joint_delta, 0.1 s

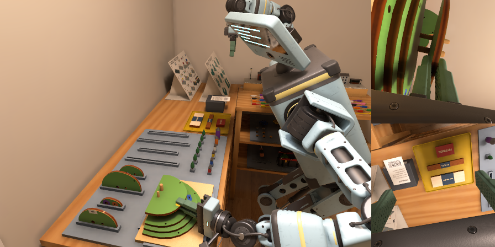R joints 26 142 42 105 149 -98 42, 352 -251 395, 0 0 -100, 0 100 0, 110. L joints 142 116 -136 115 29 23 -52, 442 487 78, 94 -35 -3, 3 -1 100, 7. Torso joints 354. Base. Camera 288 1016 635, 21 -86 -46, -97 -23 -2

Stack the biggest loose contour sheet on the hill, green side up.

L500500500500500500500523 B500500500
